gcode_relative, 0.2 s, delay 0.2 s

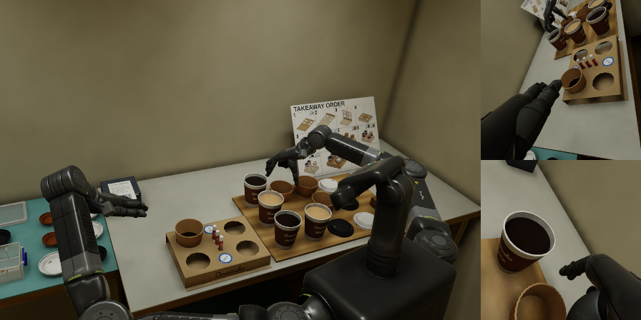R 656 -262 99, 0 0 -100, 87 49 0, 96, tips 15 -11 123, 23 102 125, 6 105 126, -10 40 66, -22 39 60. L 501 398 220, 0 0 -100, -43 90 0, 30, tips 56 -104 75, 26 -143 96, 4 -153 102, -18 -145 97, -40 -123 85. Base. Camera -311 611 933, 70 -49 -51, -54 -84 7

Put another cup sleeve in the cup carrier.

T1 G91 G1 X-0.5 Y-0.4 Z-10.0
T2 G91 G1 X-0.2 Y0.4 Z0.0 A0.0 B0.0 C0.0 S29.2
